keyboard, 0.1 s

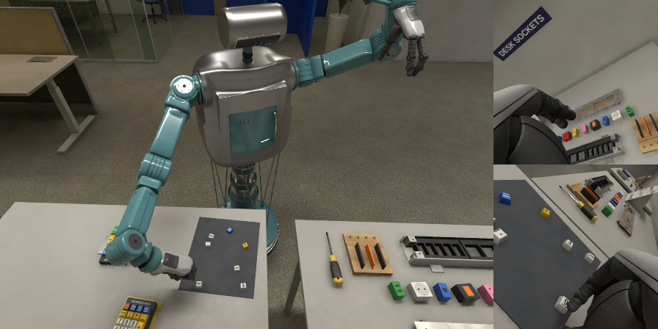R -183 764 338, -1 100 0, 100 1 1, 10, tips 15 29 124, 16 65 125, 6 44 73. L 423 289 735, 0 100 0, -35 0 94, 96, tips 15 12 123, 21 -106 124, 4 -106 125. Base. Camera 819, 0 68 73, 100 0 0

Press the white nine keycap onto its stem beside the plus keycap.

R> d11 f5 s4 x1 middle 1 0 1
